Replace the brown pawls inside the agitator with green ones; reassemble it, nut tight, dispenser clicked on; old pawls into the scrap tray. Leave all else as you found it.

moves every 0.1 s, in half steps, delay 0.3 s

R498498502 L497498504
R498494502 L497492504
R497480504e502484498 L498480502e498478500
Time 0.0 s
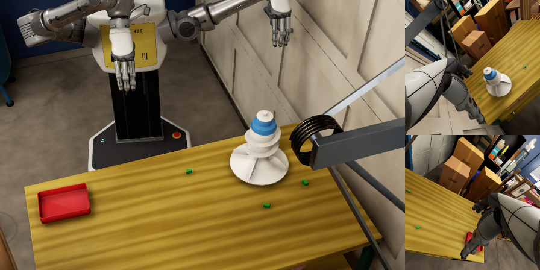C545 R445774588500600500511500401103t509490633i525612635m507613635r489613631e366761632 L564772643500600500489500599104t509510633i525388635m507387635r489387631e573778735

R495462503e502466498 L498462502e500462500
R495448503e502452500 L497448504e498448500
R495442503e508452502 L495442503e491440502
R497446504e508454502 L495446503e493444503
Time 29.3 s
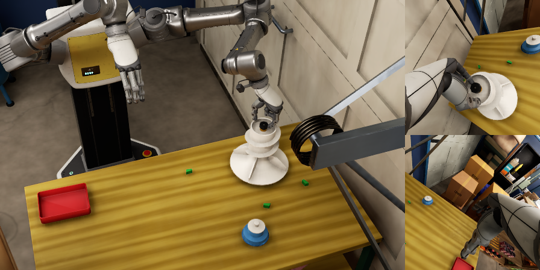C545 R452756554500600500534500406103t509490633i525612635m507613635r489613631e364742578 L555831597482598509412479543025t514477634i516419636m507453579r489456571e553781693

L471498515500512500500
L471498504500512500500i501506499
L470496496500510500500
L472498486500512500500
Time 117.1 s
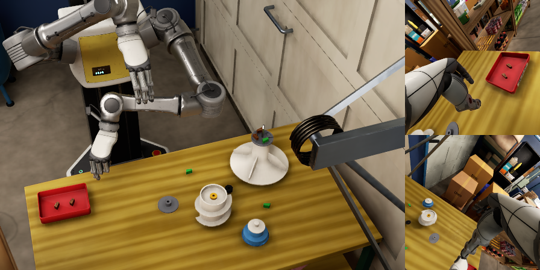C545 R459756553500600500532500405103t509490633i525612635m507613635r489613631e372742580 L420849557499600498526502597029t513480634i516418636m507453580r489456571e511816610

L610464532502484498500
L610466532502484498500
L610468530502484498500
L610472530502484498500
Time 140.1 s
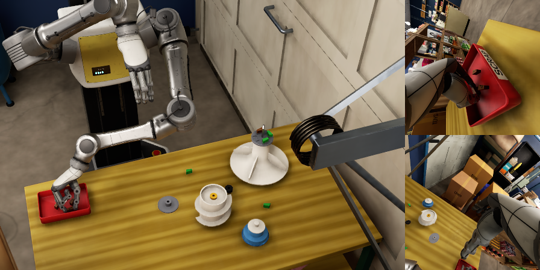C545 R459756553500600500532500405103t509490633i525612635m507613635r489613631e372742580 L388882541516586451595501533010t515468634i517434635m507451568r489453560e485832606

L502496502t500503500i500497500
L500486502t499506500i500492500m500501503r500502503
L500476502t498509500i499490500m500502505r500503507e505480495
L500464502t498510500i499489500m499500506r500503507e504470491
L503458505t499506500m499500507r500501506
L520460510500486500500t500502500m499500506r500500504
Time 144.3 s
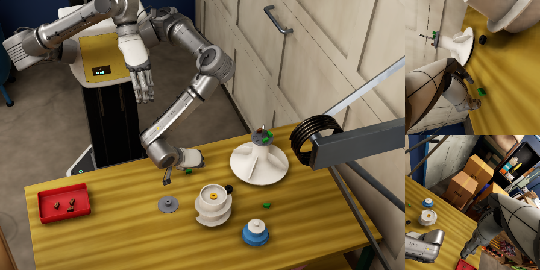C545 R459756554500600500532500405103t509490633i525612635m507613635r489613631e372742580 L491878584490586550402500482029t513480634i516418636m507453580r489456571e513780611

L495510505500496498500t501495500i500506500
L495514503i500506500
L498516502t501496500i500506500
L500516502t501497500i500506500
L499514504t501497500i500506500
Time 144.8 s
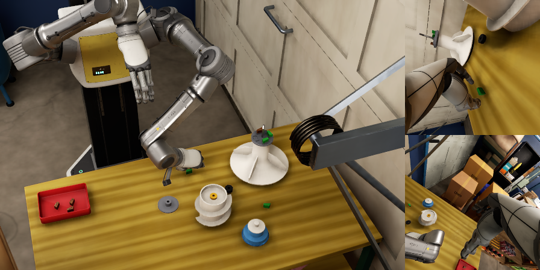C545 R459756554500600500532500405103t509490633i525612635m507613635r489613631e372742580 L491879584490586550402500481025t514478634i516421636m507453580r489456571e513781610

Lt500496500i500507499
L500502502i500506499
Lt500496500i500506500
Lt500496500
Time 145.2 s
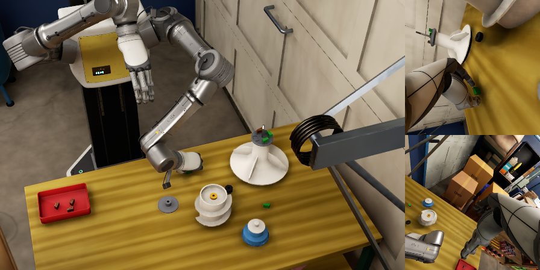C545 R459756553500600500532500405103t509490633i525612635m507613635r489613631e372742580 L491883584490586551402501480016t515473634i516429636m507453580r489456571e512784610

Lt501496500i501504500
Lt500497499
Lt500493498i501507497m500500498r500500498
Lt501489497i502511496m500500496r500500497
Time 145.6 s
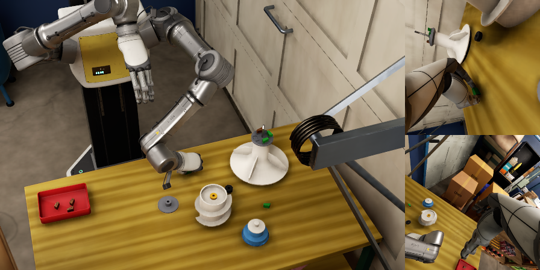C545 R459756554500600500532500405103t509490633i525612635m507613635r489613631e372742580 L491883584490586550402501480010t515470634i517434636m507453580r489456571e512784610

Lt501489497r500500497
Lt501489497i502511497m500500497r500500497
Lt501489498i501511497m500500497r500500497
Lt501489498m500500497r500500497
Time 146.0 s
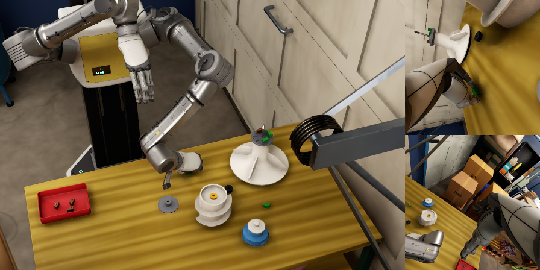C545 R459756553500600500532500405103t509490633i525612635m507613635r489613631e372742580 L491883584490586550402501480009t515469634i517435635m507453578r489456569e512784610

L498498502
Lt501489497m500500497r500499497
hold
Lt501489497m500500497r500499497
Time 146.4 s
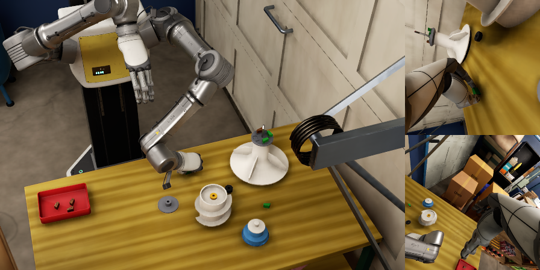C545 R459756554500600500532500405103t509490633i525612635m507613635r489613631e372742580 L491883584490586550402501480008t515469634i517435636m507453574r489456565e512784610

Lt501489497m500500497r500499498
hold
L500494502t501489497m500499498r500499499
L500486502
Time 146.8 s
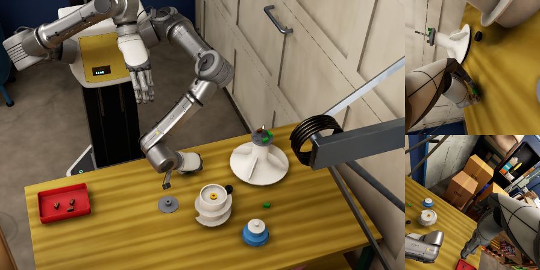C545 R459756553500600500532500405103t509490633i525612635m507613635r489613631e372742580 L491883584490586550402501480008t515469634i517435636m507453571r489455562e512784610

L502476502500506500500
L506468503500520500500
L511462504500530500500
L520454504500536500500
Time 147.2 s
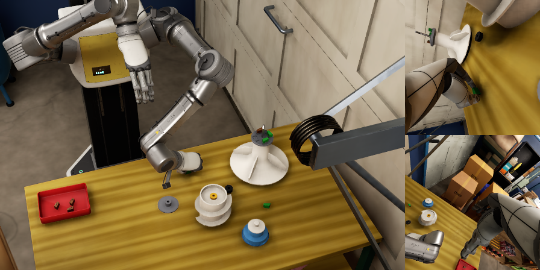C545 R459756553500600500532500405103t509490633i525612635m507613635r489613631e372742580 L491882584490586550402500480009t515469634i517435636m507452568r489454560e512783610

L529450506500538500500
L539444508500538500500
L547444511500538498500
L553444510500538498500e533452539
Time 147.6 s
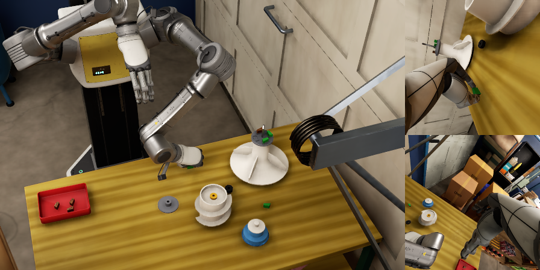C545 R459756554500600500532500405103t509490633i525612635m507613635r489613631e372742580 L493875585500586551400500499009t515469634i517435636m507452568r489454560e514777612

L555448511500538498500
L557450511500538500500
L559454512500538500500
L561454512500538500500
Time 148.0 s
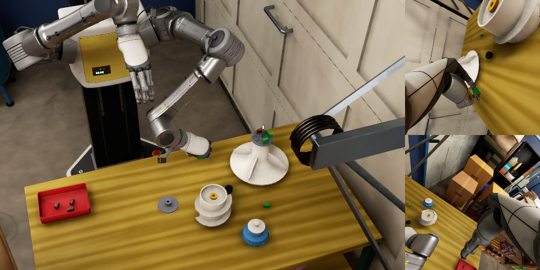C545 R459756554500600500532500405103t509490633i525612635m507613635r489613631e372742580 L505862586516586549404501529009t515468634i517435636m507452568r489454560e523764622

L560458514500536498500
L561458512500536498500
L563460512500538500500e550482577
L565462513500538500500e552484586
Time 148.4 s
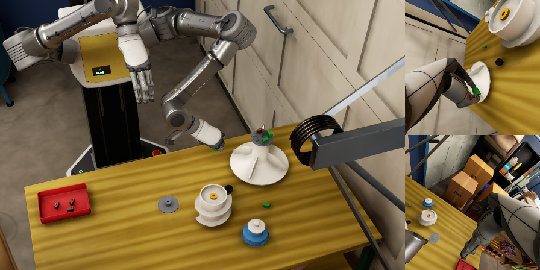C545 R459756554500600500532500405103t509490633i525612635m507613635r489613631e372742580 L518853588528586543416501554009t515468634i517435636m507452568r489454560e534757636

L564464515498538500500
L564468515498538500500e560516597
L560472514498538500500e558528599
L557476513500538500500
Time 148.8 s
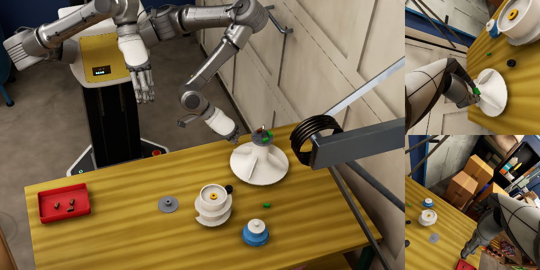C545 R459756554500600500532500405103t509490633i525612635m507613635r489613631e372742580 L532845589539585534433501575009t515468634i517435636m507452568r489454560e545754653

L549484512500536500500
L537490509498532500500
L525500507498524500500e521526549
L511510504e514528521
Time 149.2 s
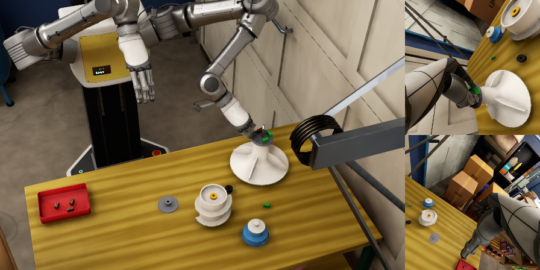C545 R459756554500600500532500405103t509490633i525612635m507613635r489613631e372742580 L543841591546586523453501588009t515468634i517435636m507452568r489454560e554758669

L502516502e508522500
L496512499
L496506499
hold
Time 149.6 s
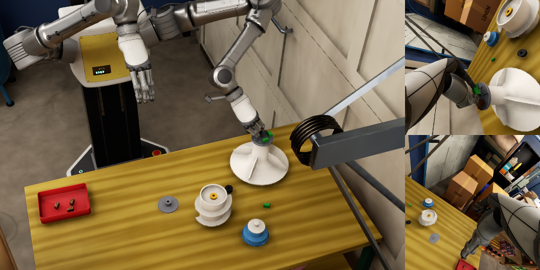C545 R459755554500600500532500405103t509490633i525612635m507613635r489613631e372742580 L550840592549586515469502595009t515468634i517435636m507452568r489454560e558762680

hold
hold
hold
hold
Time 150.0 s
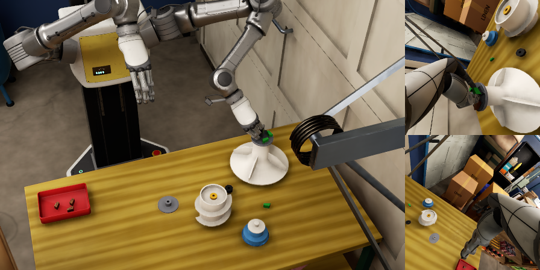C545 R459756554500600500532500405103t509490633i525612635m507613635r489613631e372742580 L549843592549586515469502595009t515468634i517435636m507452568r489454560e559764680

hold
L496496501
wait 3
L494500499497500483500
L492502498496502471500
L492504498495502475500
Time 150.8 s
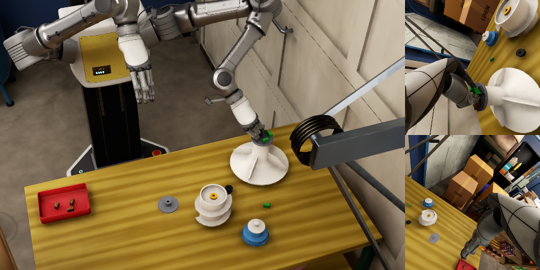C545 R459756554500600500532500405103t509490633i525612635m507613635r489613631e372742580 L549843592549586515468502595009t515468634i517435636m507452568r489454560e559764680

L496504499498500487500
L498504502497498493500
L496504501497500493500
L495504503
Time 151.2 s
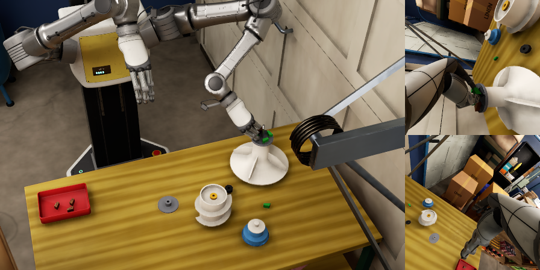C545 R459756553500600500532500405103t509490633i525612635m507613635r489613631e372743580 L549843591561578512470509595009t515468634i517435636m507452568r489454560e558765675

L493502503502500500500
L498500502504500509500
L500498500507500514500
L502498500507500516500
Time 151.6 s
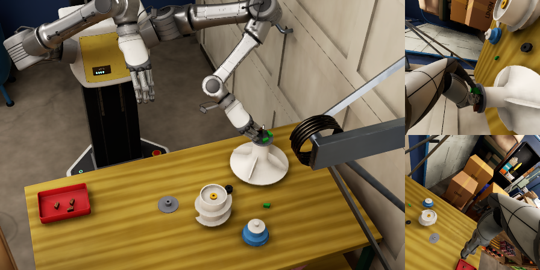C545 R459756554500600500532500405103t509490633i525612635m507613635r489613631e372742580 L549844591563576512470511595009t515468634i517435636m507452568r489454560e558766672

L502498498506500513500
L500498498502500509500
hold
hold
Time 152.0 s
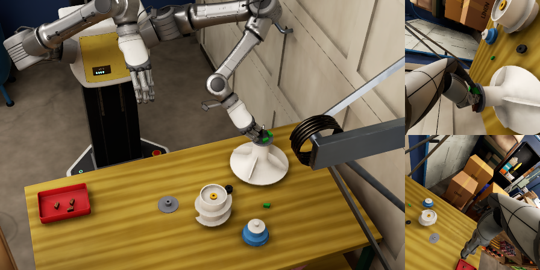C545 R459756554500600500532500405103t509490633i525612635m507613635r489613631e372742580 L549845591556582515469503595009t515468634i517435636m507452568r489454560e558765675

Lt501492498i501509497
L498498502500498500500t500497499i500503499
Lt500501500i500499500
L498496502500500500500
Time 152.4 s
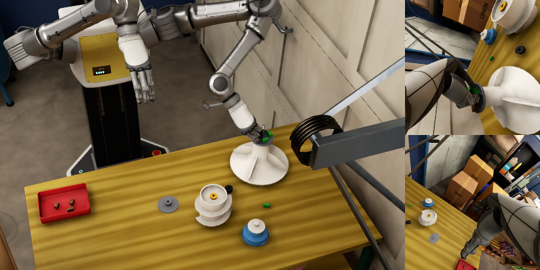C545 R459756554500600500532500405103t509490633i525612635m507613635r489613631e372743580 L549845591554582516469502595009t515469634i517435636m507452568r489454560e558765675

Li500499500
Lt500501500i500499500
Lt500503500i500497500
Lt499507500i500492500m500500502r500501503
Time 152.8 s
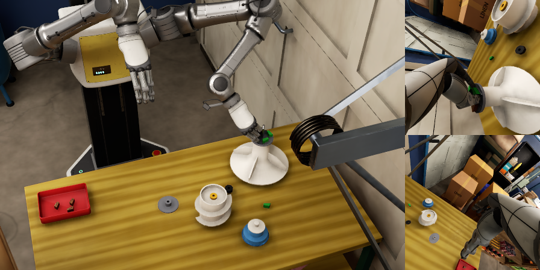C545 R459756554500600500532500405103t509490633i525612635m507613635r489613631e372743580 L549845591554583516469502595012t515470634i517434636m507452568r489454560e558765675

L498492502t499509500i500489500m500503505r500502506
L498484502t498510500i499488500m500501507r500503507
L498474502t499506500m500500507r500501506
L498470502500498500500t500502500m500499506r500500505e494482501
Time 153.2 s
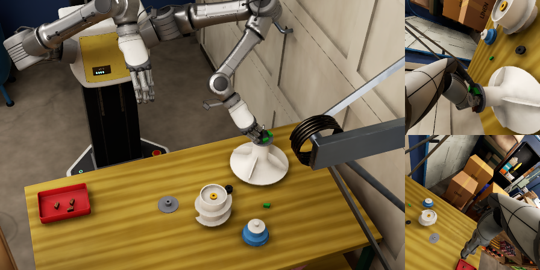C545 R459756554500600500532500405103t509490633i525612635m507613635r489613631e372742580 L549844591554583516469502595021t514477634i517426636m507453570r489455563e558765676

L499472504499488504500t500499500m500500504r500500503
L501474504496476507500m500500503
L503474505496468511500t500499500r500500501
L505472507493464513500
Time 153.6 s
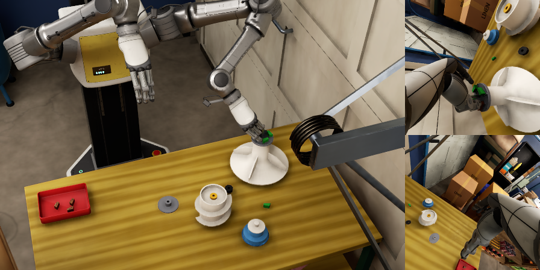C545 R459755554500600500532500405103t509490633i525612635m507613635r489613631e372742580 L549840591554583517468502595030t513482634i516418636m507453578r489456570e558763677

L504470509493462513500
L504468509492462511500
L504464509492464511500
L506464513492464511500
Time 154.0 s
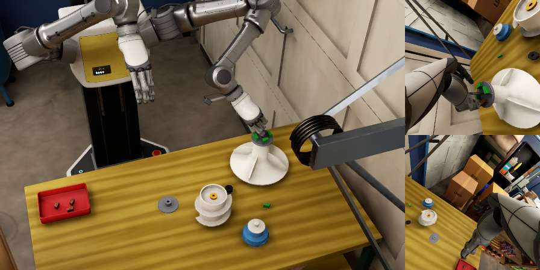C545 R459756553500600500532500405103t509490633i525612635m507613635r489613631e372742580 L550835592541588524447502585029t513481634i516418636m507453580r489456571e557760676

L507464516490462508500e493482503
L509468518490462508500
L510484520490464508500
L510500522488464508500
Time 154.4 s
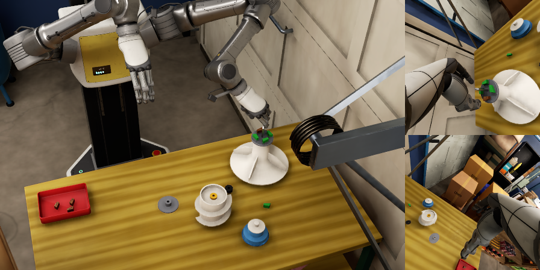C545 R459756554500600500532500405103t509490633i525612635m507613635r489613631e372742580 L551829595527592528426501568029t513481634i516418636m507453580r489456571e556758677

L509516518489464506500
L506524511489462504500
L503526507487462504500
L499524506487464504500
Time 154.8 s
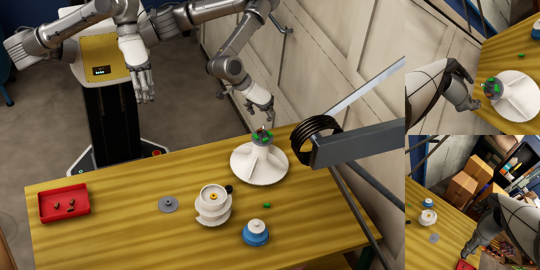C545 R459756554500600500532500405103t509490633i525612635m507613635r489613631e372742580 L553828599513596525410501543029t513481634i516418636m507453580r489456571e556757679

L499520506487464504500e497502483
L499518506485464503500e497500485
L499516506485464501500
L499516504486464499500
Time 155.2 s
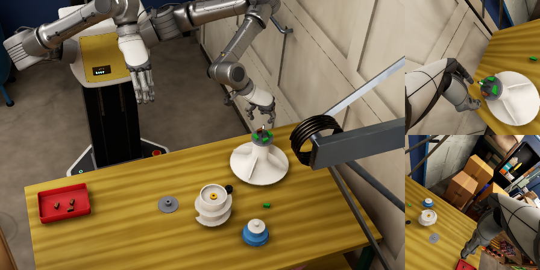C545 R459756554500600500532500405103t509490633i525612635m507613635r489613631e372742580 L554834600504598518402500518029t513481634i516418636m507453580r489456571e556758677

L499514504486462499500
L497510504486464499500
L497506504488466498500
L497506504491472496500
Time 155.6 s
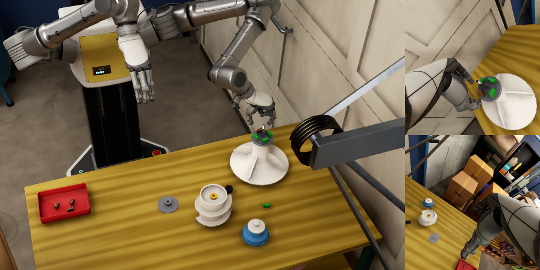C545 R459756554500600500532500405103t509490633i525612635m507613635r489613631e372742580 L554837600500600509400500495029t513481634i516418636m507453580r489456571e556758675

L497504504494482499500
hold
hold
L498502502498502498500t500498500i500503500
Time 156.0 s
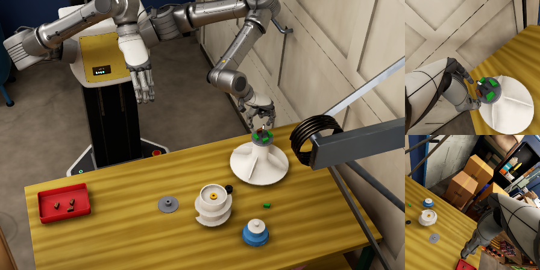C545 R459756554500600500532500405103t509490633i525612635m507613635r489613631e372742580 L554839600500600501404500472029t513481634i516418636m507453580r489456571e556760673

L498508500t501495500i500506500
L498516500i500507500
L498520502500502500500t501496500i500507500
L498518502t501496500i500507500
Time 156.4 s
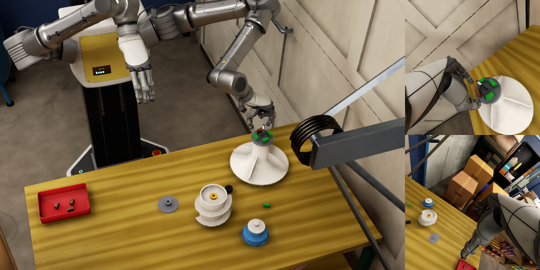C545 R459756554500600500532500405103t509490633i525612635m507613635r489613631e372742580 L554840600500600500404500472026t514479634i516421636m507453580r489456571e556760673

L498514502i500507500
Lt501496500i501507499
Lt501496500i501507499
Lt501496500i501506500
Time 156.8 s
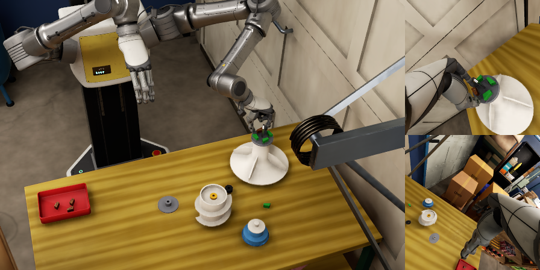C545 R459756554500600500532500405103t509490633i525612635m507613635r489613631e372742580 L554844600500600500404500473017t515474634i516429636m507453580r489456571e556762672

Lt501496500i499500500
L496498501t501496500
Lt501496500i500499499
Lt500498499i501507498
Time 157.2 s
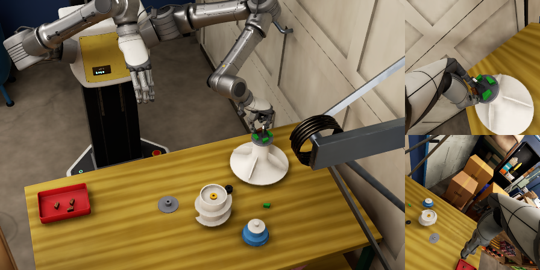C545 R459756554500600500532500405103t509490633i525612635m507613635r489613631e372742580 L554844600500600500404500473010t515470634i517433636m507453580r489456571e556762672

Lt500494498i502513497m500500497r500500497
Lt500494498
Lt500493498m500500496r500500497
Lt500491498i502512497m500500497r500500497
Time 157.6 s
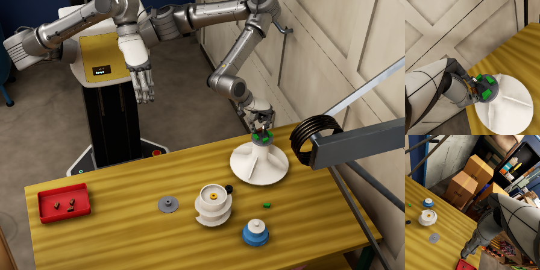C545 R459756554500600500532500405103t509490633i525612635m507613635r489613631e372742580 L554845600500600500404500473008t516468634i517434635m507453580r489456571e556762672

Lt500490497i502513496m500500497r500500497e501508494
Lt500490498m500500497r500500497e509526498
Lt500490498m500500497r500499497e514538501
Lt500491498m500500497r500499497e516542503
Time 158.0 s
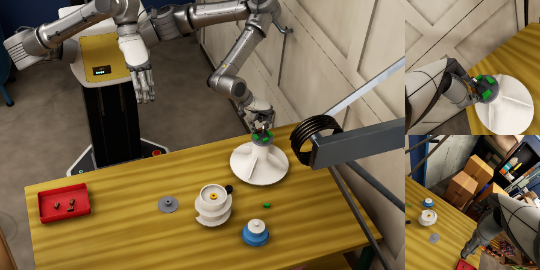C545 R459756554500600500532500405103t509490633i525612635m507613635r489613631e372742580 L554844600500600500404500473008t516468634i517434636m507453575r489456566e556762672

L496496501t500490497m500500497r500499497
L496490501t500490497m500500497r500499497
L496480501t500490497m500500497
L496474501t500490497m500499497r500499499
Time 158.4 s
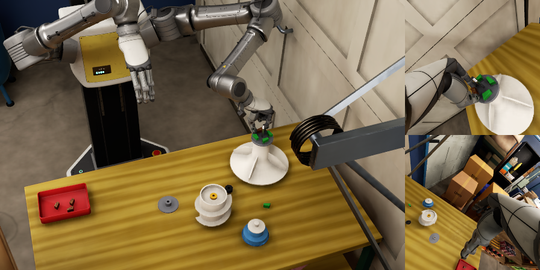C545 R459756554500600500532500405103t509490633i525612635m507613635r489613631e372742580 L554844600500600500404500473008t516468634i517435636m507452572r489455563e559768673

L484470497500506500500t501489497i502512496
L459466490500518500500t501489497
L430466482500532500500t501489497
L403474477500546498500t501489497
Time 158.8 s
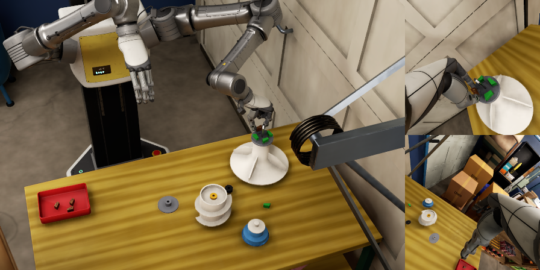C545 R459756554500600500532500405103t509490633i525612635m507613635r489613631e372742580 L553840599500600500403500474009t515469634i517436636m507452568r489454560e559767674

L385484471500554498500t501489497e484488458
L379494470500556500500t501489497e479488449
L378500468500558502500t501489497e476492444
L378506470502558502500t501489497
